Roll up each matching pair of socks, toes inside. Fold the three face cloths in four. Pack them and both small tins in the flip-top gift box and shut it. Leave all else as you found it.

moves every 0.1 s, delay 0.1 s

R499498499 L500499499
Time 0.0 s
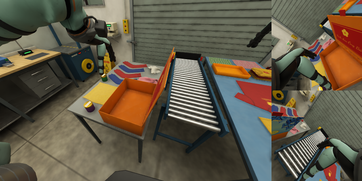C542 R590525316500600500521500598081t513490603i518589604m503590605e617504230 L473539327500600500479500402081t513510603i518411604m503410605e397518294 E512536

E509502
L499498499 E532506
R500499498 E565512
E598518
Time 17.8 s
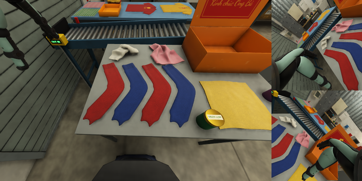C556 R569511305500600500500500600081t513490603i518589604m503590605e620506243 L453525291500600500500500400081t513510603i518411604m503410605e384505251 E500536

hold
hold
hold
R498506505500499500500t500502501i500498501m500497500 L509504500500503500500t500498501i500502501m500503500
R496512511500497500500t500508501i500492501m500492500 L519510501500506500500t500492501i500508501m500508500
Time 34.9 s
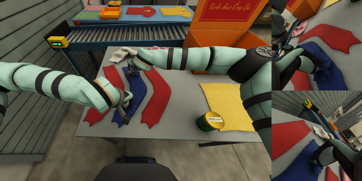C555 R494596347496599509459490591000t514528605i518540605m504537604e573539293 L490595293493599488450486415000t514466604i519454605m504458606e407542287 E500536

R499499502t498474500i500533500m500530500 L498498496t498532500i499473500m500472499
R499498502499500499500t499477500i499523498 L498498496502500499500t499525500i498480500m500482499
R499498502t500490499i499508498m500508499 L499499496502500499500t500510500i499492500
R499499502498500500500t500498500m500503500 L499499496502500499500t500502500i499499500m500498500
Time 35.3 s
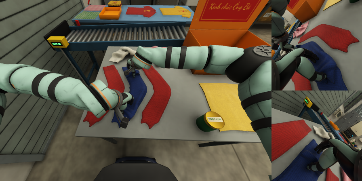C555 R493596348497600508459492591051t512507605i518572606m503570605e571538294 L489595292494599491449489414051t513492605i518428605m503429605e406542286 E500536

R499499502498500500500 L498499495502500499500i500501500
R499498502499500499500 L498499495502500499500
R499498503499500499500 L498499495502500499500
R499498503499500499500 L498499495502500499500
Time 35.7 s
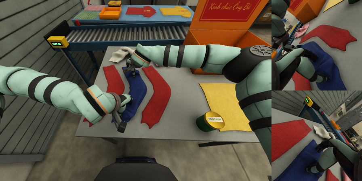C555 R493596349498600505459495591056t512505605i517574605m503573605e570538294 L488596290496600494449493414055t513495605i517427605m503427605e405543286 E500536

R498499502498500500500 L499499496502500499500
R499499502 L499499495502500499500e496513498
R500499502499500499500 L500499494502501499500e497540497
R499498502499500499500 L501499495e501570492
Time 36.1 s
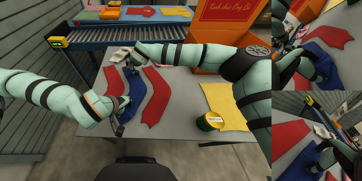C555 R492596351498600503459497591056t512505605i517574605m503573605e568539294 L487596289498600497449496414055t513495605i517427605m503427605e403546285 E500536

L503499494501501500500e516599482
R499498501499500500500 L499498497502500499500e532615465
R500499500 L496500498e542602456
R500498500 L496501499501498500500e546575458
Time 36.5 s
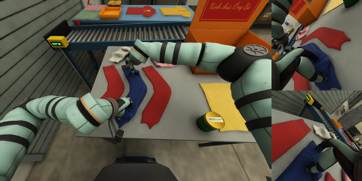C555 R492596352499600501459499591056t512505605i517574605m503573605e566539294 L488595287499600498447498415055t513495605i518427605m503427605e410584277 E500536

Le532540474
R501499499500500499500
R501498499500500500500 L500498499500500500500
R501498499
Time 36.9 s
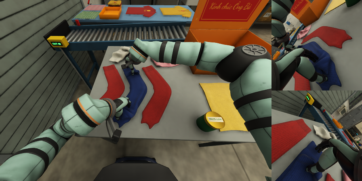C555 R491596352500600501459500591056t512505605i517574605m503573605e566538295 L486596287500600499449499414055t513495605i518427605m503427605e421602267 E500536

L501498499
hold
hold
R500496499 L501496499e504502499
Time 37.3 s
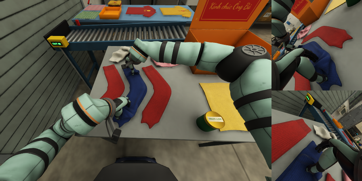C555 R491595352500600500459499591056t512505605i517574605m503573605e566539295 L486595287500600499449499414055t513495605i518427605m503427605e421602267 E500536

R499489498 L498489500500503500500e508502500
R499481497 L497480501500507500500e506496507
R499474496 L495474502501509501500e499486514
R498471495 L493471502501509501500e491477518
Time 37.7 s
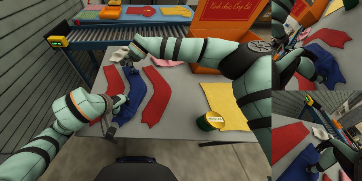C555 R491590352500600501459499591056t512505605i517574605m503573605e566536294 L484590288500600499444499417055t513495605i518427605m503427605e422601268 E500536

R497474495 L492473501501508500500e487476516
R497479496 L493479501501507500500e489481511
R499488497 L497488500
L500495499
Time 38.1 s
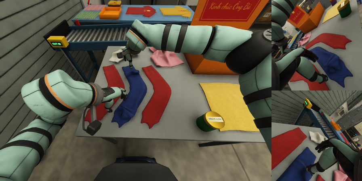C555 R490581350500600501459499591056t512505605i517574605m503573605e565530294 L482581289500600500435500424055t513495605i518427605m503427605e417591276 E500536

hold
hold
R500497499 L500498499e498500499
R500490498e495490497 L500492498e475470501
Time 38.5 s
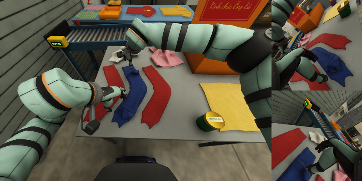C555 R490580350500600500459499591056t512505605i517574605m503573605e565529293 L481580289500600500435500424055t513495605i518427605m503427605e416589276 E500536

R500480497e493476492 L501482497e454431500
R500473497501500500500e491469489 L501474497e452409493
R501474497e489471489 L501473498501501499500e462412487
R501480498e489477491 L500477500e475429484
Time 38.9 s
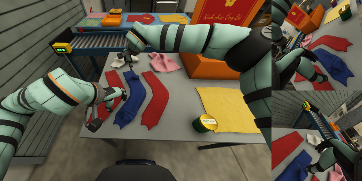C553 R490580355500600501459499591056t512505605i517574605m503573605e564529295 L482581294499600501435500424055t513495605i518427605m503427605e401571282 E500536

R501488501e489483492 L500485502499500499500e484447484
R501498502499500500500e491492496 L501495502e490465490
R501502501 L501501501499500499500e495484496
L500501500
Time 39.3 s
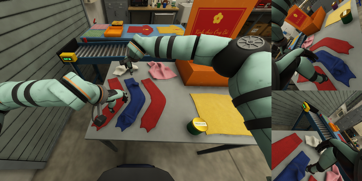C550 R490587361500600500459500591056t512505605i517574605m503573605e560529298 L481587300499600501435500424055t513495605i518427605m503427605e393555282 E500536

hold
hold
hold
B500506499
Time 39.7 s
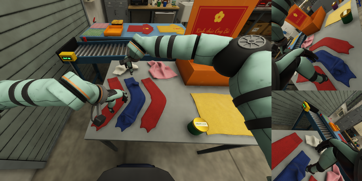C550 R490586361500600500459500591056t512505605i517574605m503573605e560529297 L481586299500600500435500424055t513495605i518427605m503427605e392553281 E500536

B500518498
B501531497
B501543495
B501553494
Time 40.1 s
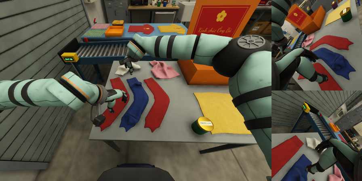C550 R489586361499600500459499591056t512505605i517574605m503573605e557529297 L481586300499600500435500424055t513495605i518427605m503427605e390553281 E500536

B501558494
R500498498 B502558494
B502555494
B501548495
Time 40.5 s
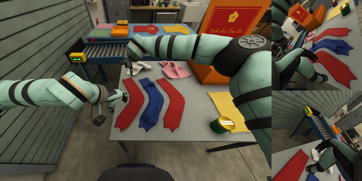C550 R490586361500600500459500591056t512505605i517574605m503573605e561529297 L482586300500600500434500424055t513495605i518427605m503427605e393553282 E500536

B500537496
B500524497
B500510499
hold
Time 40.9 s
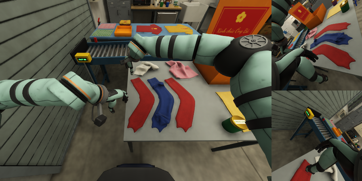C550 R491586361500600500459500591056t512505605i517574605m503573605e563529297 L483586300500600500434500424055t513495605i518427605m503427605e396553282 E500536

hold
hold
hold
hold
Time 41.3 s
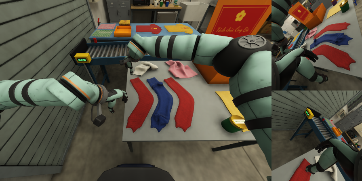C550 R489586361500600500459500591056t512505605i517574605m503573605e559529297 L481586300500600500434500424055t513495605i518427605m503427605e392553281 E500536

hold
hold
hold
hold
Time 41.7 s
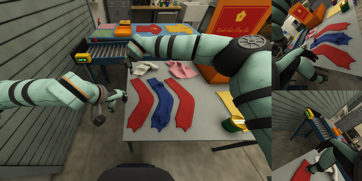C550 R489586361500600500459500591056t512505605i517574605m503573605e560529297 L481586300500600500435500424055t513495605i518427605m503427605e392553281 E500536

R511500499500501500500t500502500i500497500m500497500 L512500498500499500500t500498500i500503500m500503500
R523502500500503500500t500507500i500491500m500492500 L525502497500498500500t500492500i500508500m500505500
R532503501500504500500t500510500i500495500m500495500 L534503497500497500500t500490500i500505500m500505500
R537503502500504500500t500504500i500495500m500495500 L540503497500496500500t500496500i500505500m500505500
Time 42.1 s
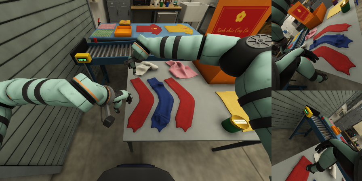C550 R496587361500600500462500592047t512509605i517568605m503568605e564529297 L489587299500600500436500423046t513490605i518432605m503430605e398554286 E500536

R540503502500504500500t500503500i500496500m500496500 L544503496500496500500t500497500i500504500m500505500
R542504502500505500500t500502500i500497500m500499500 L546503495500496500500t500500499i500501500m501500500
R544504502500505500500t501516497i500490499m500495499 L548504495501495500500t500490498i500506499m500502499e554503516
R546504502499506500500t500501500i500499500m500499500 L550505495501495499500t500499500i500502500m500502500
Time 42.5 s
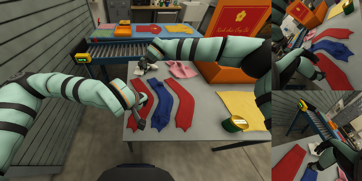C550 R513589363500600501468499595037t512514605i517564605m503565605e576529295 L507589298499600500441499419039t513486604i517435605m504434605e419553296 E500536

R546505502499506500500t501511498i500493499m500495499 L551505495501496499500t500493500i500505500m500503500
R545506502500505500500t500494501i500503501m500501501 L550505496500496499500t500503501i500499501
R544506503500505499500 L548506496500496499500i500498500
R541507503500505499500 L545507495501496499500
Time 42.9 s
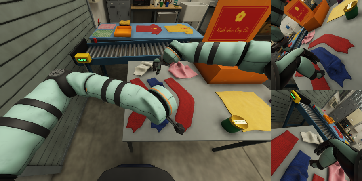C550 R533593364499600500476500597028t513520604i517560605m503562605e589530290 L529593297499600500447499415032t513482604i517439606m504437605e443553299 E500536

R537508502500504500500i500502500 L540507495501497499500
R533507502500503500500 L537507496500497499500
R528508502500502499500 L531508496
R523509502 L525510497
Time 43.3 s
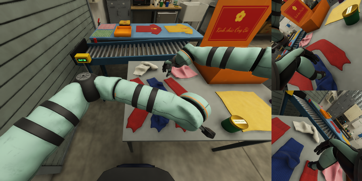C550 R550597366499600500481500598035t513516605i517563606m503563606e597532286 L547597295499600500452499413035t513484605i517437605m504437605e462554296 E500536

R518512503500501500500 L519513497
R515516503 L516516497
R513520502 L514520497
R511521502 L512522497e511512493
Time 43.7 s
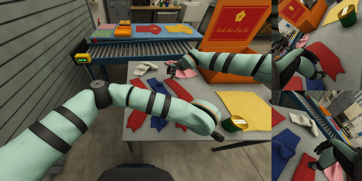C550 R558604368499600500482500598035t513515605i517563606m503563606e600536285 L556604294499600500451499413035t513484605i517437605m504437605e471558292 E500536

R507520502 L509520497e509502496
R505517501 L505516498e507495498
R502512499 L501511499500499499500e504495499
R500507499 L499507499e502496499
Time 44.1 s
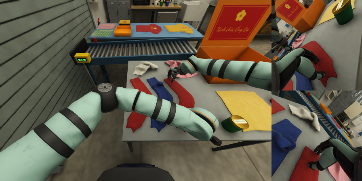C550 R561612368499600500482500598035t513515605i517563606m503563606e600541285 L560612293499600500451499413035t513484605i517437605m504437605e476559290 E500536

R499505499 L499505499e502497499
R498505498 L499505499e502497499
R499504498 L499504499e502496500
R499501499 L499502499e502495500
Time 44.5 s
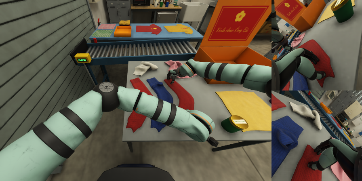C550 R561616369500600500482500598035t513515605i517563606m503563606e600543286 L560616294500600500452500412035t513484605i517437605m504437605e477557290 E500536

R499501499
Lm500499501
hold
Ri501500500
Rt500504500i501497500m500497500 Lt500497500i500502500m500502500
R500501498t500506500i500494500m500495500 L500501500t500495500i500505500m500505500
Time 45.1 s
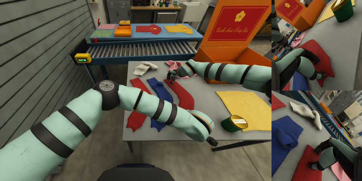C550 R561616369500600500482500598035t513515605i518563605m503563605e600544286 L560616294500600500452500412035t513484605i517437605m504437605e477555290 E500536

R500501497m500495500 L500501501t500495500
R500501496t500506500i500494500m500495500 L500500501t500495500i500504500m500504500
R500501496t500506500i500494500m500495500 L500500502t500495500i500504500m500504500
R500501496i500494500m500495500 L500500502t500495500i500504500m500504500
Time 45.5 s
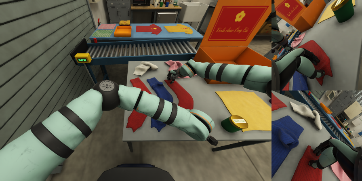C550 R562616368500600500482500598023t513521605i518556606m503557605e601544286 L560616295500600500452500412025t513479605i517441605m504442605e478555290 E500536

R500501496t500505500i500494500m500495500 L501500502t500496500i500504500m500504500
R500501496t500506500i500494500m500495500 L501501502t500496500i500504500m500504500
R500502496t500506500i500494500m500495500 L501501502t500495500i500504501m500504501
R500502495t500506500i500494500m500495500 L501500502t500495500i500504501m500504501
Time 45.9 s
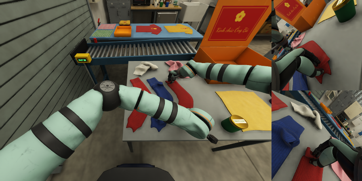C550 R562616367500600500482500598011t513526605i518549606m503551605e601543285 L561616296500600500452500412015t513475605i517446605m504448605e478555290 E500536

R500501495t500507500i500493500m500495500 L501501502t500495500i500505500m500504500
R501502496t500507500i500493499m500495500 L501501502t500495500i501506500m500505500
R500502497t500507500i500493498m500495500 L500501502t500495500i501505500m500505500
R500501497i500496499m500494500 L500501501t500494499i500505500m500504500
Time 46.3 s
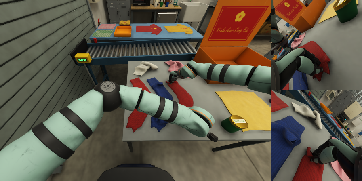C550 R562616366499600500482499598001t512532606i518544606m503546606e602543285 L562616297500600500452500412004t513470605i518453606m504454605e478556289 E500536

R500502497t500503498m500493499 L500501500t500493499i500506499m500505500
Rt501513497i499491497m501495498 L500501500i500506499m500505500
R500501498t504531488i497481491m501490495 Lt500497499i500502499m500505500
Rt506544476i495473484m502486491 Lt501488496i499507497m500503498
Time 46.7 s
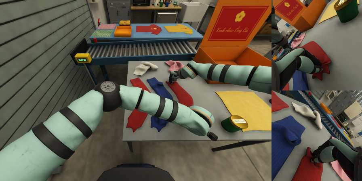C550 R562616365500600500482500598000t512531606i519542606m503543606e603543285 L562616298500600500452500412000t513469606i518456606m504458606e478556289 E500536

Rt508548471i494471481m502484490 Lt503472488i498517492m500508495
Lt506459477i497524486m501512492
L499500499t507456473i497527483m502513492
Lm503511493
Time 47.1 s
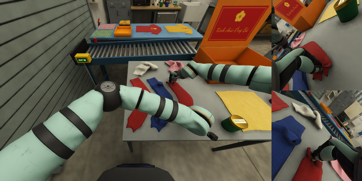C550 R562616365500600500482500598000t511534606i519542605m503543606e603542284 L562616298500600500452500412000t512467605i518457606m502460604e478556289 E500536

Ri494472482 Lm502512492
Lm502513492
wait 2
R500494499 L500493499e501491500
R500487499 L500486499e504480500
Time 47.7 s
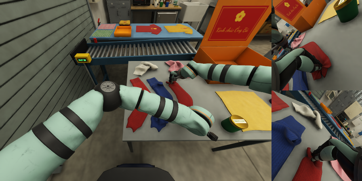C550 R562616365500600500482500598000t511534606i519542605m503543606e603542284 L562616297500600500452500412000t511463604i518460605m503460605e478556289 E500536

R500479499 L500480499t508462474e501480501
R501475498 L500476498500501500500t508468477i497522486
R500473498 L500473498t507472480i497519487
R500473499500500499500 L500473499t507473480
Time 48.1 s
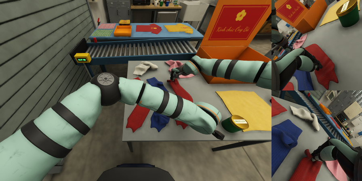C550 R562610365500600500482500598000t511534606i519542605m503543606e604538282 L562610297500600500452500412000t511454601i517465602m503461605e479547289 E500536

R500475499 L500474499t507472480m502512492
R499475499 L499475499t503492496i499505497m501503497
R495475499 L494476499t504491496m501504497
R489475499501500500500 L489476499499500501500t503491496
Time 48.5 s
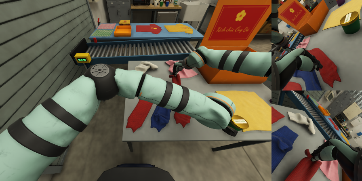C550 R563597365500600500482500598000t511534606i519542605m503543606e605533281 L563597297500600500452500412000t511453601i518464603m503460605e478541289 E500536

R482475499502500500500 L482475500498500501500t503490495i499508495
R476477498502500500500 L477476499497500501500t501497499i499503497m500503498
R473482498503500500500 L474481500496500502500t501502502i501500498m500502499
R473487498503500501500 L473487500496500502500t501506503i503497501m500501500
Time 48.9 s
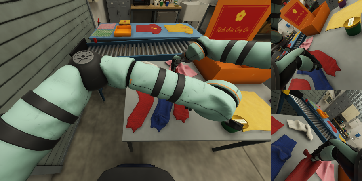C550 R556587365500600502482498598000t511534606i519542605m503543606e602528281 L556587297499600498451497413000t511453601i517464602m503459605e471534292 E500536

R472493498502499501500 L472493499497500502500t500507503i502497501m501500500e477500508
R471497498502500501500 L471498498497500502500t499507503i501498502e476504508
R468499497502500500500 L468500498497500502500i501498501e474501507
R465499496502500500500 L466500497498500502500t498510503i501497501m500499500e472499506
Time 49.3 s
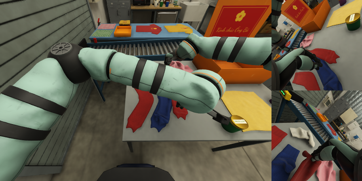C550 R544584365499600506482494598000t511534606i519542605m503543606e597527284 L544584297497600493451492413000t512454602i520461603m503459605e461532295 E500536

R465499496 L465500497498500502500i501497501e470500505
R465500496502500501500 L465500497497500502500t497510503e469501504
R467500496 L467501497497499502500i501497502e470502503
R471500496502500500500 L470501497497499502500i502497501
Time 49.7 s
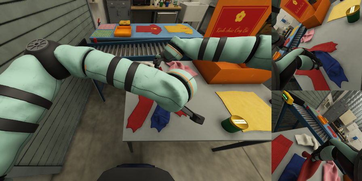C550 R529585364499600509483491598000t511534606i519542605m503543606e589526289 L529585296494599490452488413000t512455603i520460603m503458605e447531298 E500536

R476500496503499500500 L476501497497500502500t496509502
R482502497 L482502498497500502500i502498501
R488505498503500501500 L488505499496500503500
R491510498503500501500 L491510499496500503500t496506501i501500500m500501500
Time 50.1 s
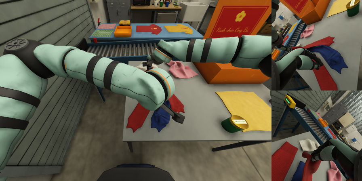C550 R519586363499599511482489598000t511534606i519542605m503543606e583527292 L519586295493599486452484414000t512455603i521459604m503458605e438531298 E500536

R494516498503500501500 L494516500496500503500
R495520498504500501500 L495520500495500503500
R495521498 L495521500496500502500i500499501
R495519499503500500500 L495520499497500501500m500499500
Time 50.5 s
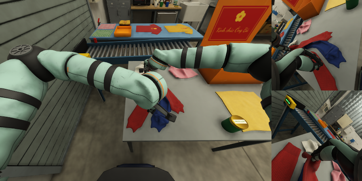C550 R516592363497599516482484597000t511534606i519542605m503543606e581531294 L516591295488597480453477415000t512456602i522460604m503459605e436535298 E500536

R494516499 L494516499498500501500
R492513498 L493513499498500501500
R492511498501500500500 L491511499
R491510498 L491510499499500501500
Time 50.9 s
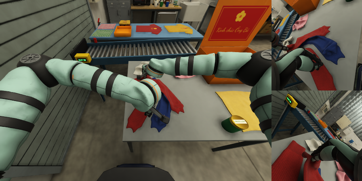C550 R513601363497598519482481597000t511534606i519542605m503543606e579536295 L513601295486596475454471416000t512456602i522459605m503459605e435541299 E500536

R491509499501500501500 L491510499i499500500
R491509499 L491509499
R491509499501500500500 L491509499499500500500t497505502
R491508498 L491509499m499499501
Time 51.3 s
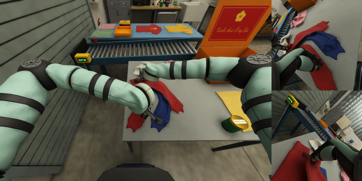C550 R509606363496598520482480596000t511534606i519542605m503543606e576540297 L509605295485595474454470416000t512456602i521459605m503459605e431544299 E500536

R490508499500500500500 L490508499502500500500t497506502
R489509499498500500500 L489508499504500499500e487514498
R489508499497500499500 L489508498505500497500i501499500e484516497
R489507499497500499500 L488508498506500496500t497506501e483513496
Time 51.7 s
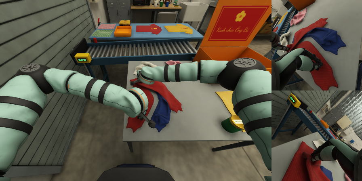C550 R505610363497598519483481597000t511534606i519542605m503543606e571543298 L505610295486596476454472416000t512457603i521459605m502459606e427549298 E500536

R491505499497500500500 L490507498506500497500
R493504499497500500500 L493505498505500497500
L497502498503500498500t497505501i499500500m500499500
L499500499t497504501i500501500
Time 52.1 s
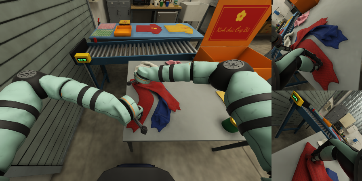C550 R501613362498599514482486597000t511534606i519542605m503543606e567545298 L501613295491598484452482414000t512457602i522459604m502460606e421553296 E500536

R501499499
hold
hold
Li499500499
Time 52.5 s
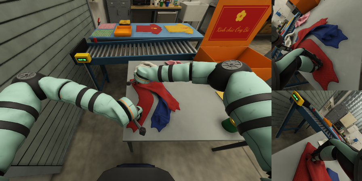C550 R501614362498599513482486597000t511534606i519542605m503543606e566545299 L500614295492599485452483414000t512457602i521460604m502460605e420553296 E500536

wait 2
Lt497503501
R501495498 L500497499501500500500t497506502m500498501
R503487496499500499500 L500493499502500499500t497517504i501489503m499489502
R504479494 L501490500504500498500t497531503i501475502m499475502
R505474493499500500500 L501488500505500498500t498531503i501472501m500472501
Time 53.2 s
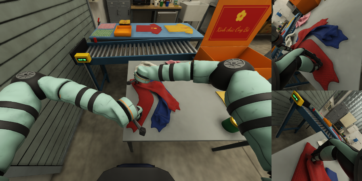C550 R501611362498599513482487598000t511534606i519542605m503543606e567543298 L500612295493599486452484414000t511459602i521458604m502458606e420553296 E500536

R507471493498500500500 L501486500505500498500t500524499i500479499m501484499
R507469492497500500500 L502485500505500497500i499489499m502490498
R508469491 L502486500505500497500t501506499i497496500m501495499
R509468491498500499500 L501486500505500498500t502502500i497499500
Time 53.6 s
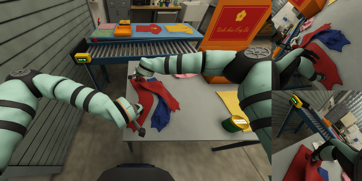C550 R504600359498599510482489598000t511534606i519542605m503543606e571534297 L501607296497600494452493413049t509492605i522429605m502432606e419550296 E500536

R510469492497500499500 L501487500504500498500
R510471492 L502489499503500498500
R510473492498500500500 L502491499
R512476492 L502493499
